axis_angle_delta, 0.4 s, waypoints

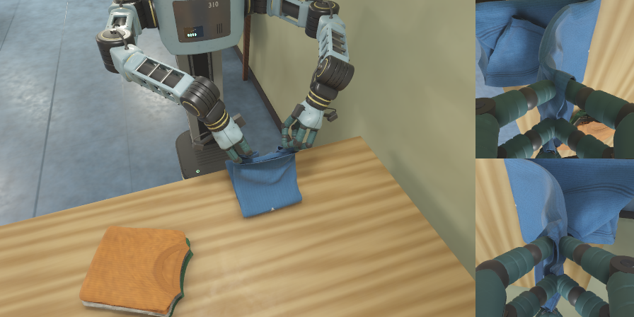R 635 -20 989, 15 43 -89, -99 -1 -17, 0, tips 18 -6 132, 19 10 131, -19 7 131, -19 -3 131. L 643 120 989, 15 -43 -89, 99 0 17, 0, tips 19 10 128, 19 -7 127, -19 -5 127, -19 5 127. Base. Camera 1057 -176 1567, -57 19 -80, 30 95 1

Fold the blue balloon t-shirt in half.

right position: 2.4 0.1 0.0; rotation: -0.11 -0.89 -0.44 0.3; gripper: 0.1; thumb: 0.0 3.0 -2.0; index: 0.0 -3.9 -3.0; middle: 0.0 -3.8 -2.9; ring: 0.0 3.6 -3.1
left position: 2.4 -0.1 0.0; rotation: 0.16 -0.90 0.40 0.4; thumb: 0.0 -2.0 -1.1; index: 0.0 2.7 -1.9; middle: 0.0 2.8 -2.0; ring: 0.0 -2.8 -2.0
base: -1.9 0.0 0.1
